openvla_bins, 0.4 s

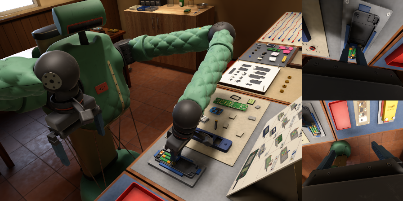R -171 114 594, 10 83 55, -57 50 -65, 110. L 88 195 826, -9 74 67, -61 48 -62, 21. Camera 659, -11 -83 -54

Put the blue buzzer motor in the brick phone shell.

128 128 128 128 128 128 255 128 132 132 127 129 127 40
